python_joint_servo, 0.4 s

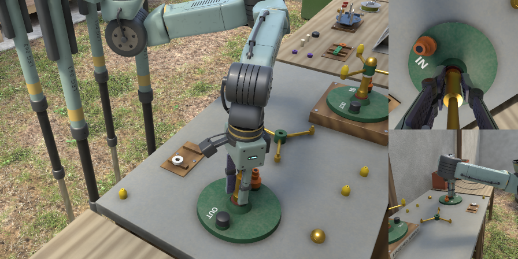R joints -34 104 91 103 -104 -85 -123, 703 -152 59, 0 0 -100, 82 -57 0, 25. Torso joints 617. Base. Camera 993 -635 612, -53 62 -58, 76 65 0
arm.servo_j([-0.601, 1.823, 1.597, 1.794, -1.809, -1.488, -2.143])
arm.gripper.move(0.025)
torso.move(0.617)
base.move(0.000, 0.000, 0.000)

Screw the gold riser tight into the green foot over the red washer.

arm.servo_j([-0.603, 1.766, 1.551, 1.794, -1.767, -1.542, -1.299])
arm.gripper.move(0.000)
